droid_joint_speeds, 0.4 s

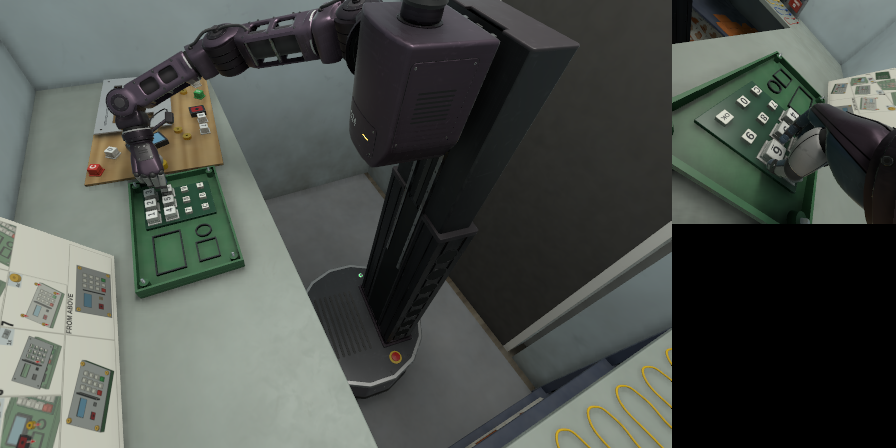R joints 71 37 -95 45 130 -72 -102, 535 -226 901, -2 0 -100, -11 99 1, 17, tips 13 18 104, 12 58 105, 6 38 53, -8 35 47, -18 35 43. Torso joints 757. Base. Camera 348 465 1501, -25 -59 -77, -95 31 7

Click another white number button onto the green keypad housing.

[0.28, 0.60, -0.17, 0.88, -0.02, 0.55, 0.86, 0.79, 0.000, 0.003, 0.000, 0.000, 0.004, 0.000, -0.003, -0.006, 0.016, 0.000, -0.001, 0.008, -0.001, -0.005, 0.013, -0.002, 0.000, 0.000, 0.000]
